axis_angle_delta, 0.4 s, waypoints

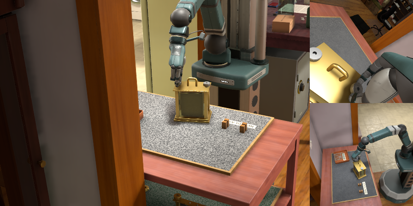R 632 190 162, -8 -9 -99, 92 38 -10, 12, tips 15 26 124, 15 63 126, 7 43 74. Base. Camera 2008 1218 897, -69 -58 -43, -62 78 -5

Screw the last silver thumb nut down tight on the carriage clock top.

position: 0.0 -0.2 -0.1; rotation: 0.51 0.07 -0.86 35.2; gripper: 0.0; thumb: 0.2 1.7 -0.4; index: 0.2 -1.6 -0.6; middle: 0.0 0.0 -0.3
base: 0.0 0.0 0.0
